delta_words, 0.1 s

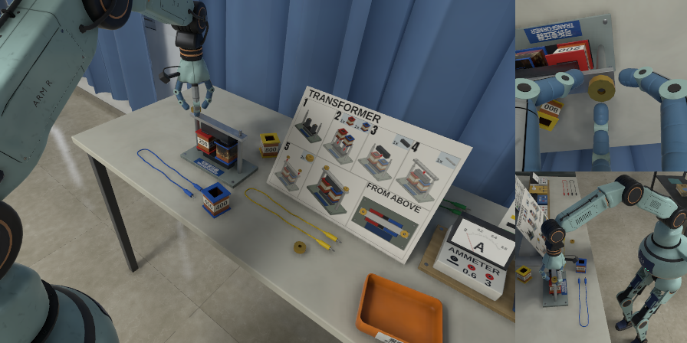R -161 455 846, 0 100 1, -23 -1 97, 43, tips 0 -29 146, 26 15 146, -26 15 146. Base. Camera 1423, 3 63 77, 100 -5 0

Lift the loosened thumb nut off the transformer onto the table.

R right 0 cw 30 open 1t500500500i500500500m500500500 B500500500
